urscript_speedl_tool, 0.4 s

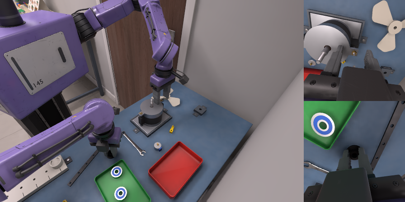R -144 528 292, 0 100 0, -100 0 6, 20. L 47 444 500, 0 100 0, 72 0 69, 49. Base. Camera 544, 1 68 73, 100 -1 0

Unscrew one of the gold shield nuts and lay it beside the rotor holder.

speedl(in_tool([0.000, 0.000, -0.001, 0.00, 0.00, 0.00]), a=5) # right
rq_move(160) # right
speedl(in_tool([0.000, 0.000, 0.001, 0.00, 0.00, -0.01]), a=5) # left
rq_move(255) # left
set_base([0.000, 0.000, 0.000])
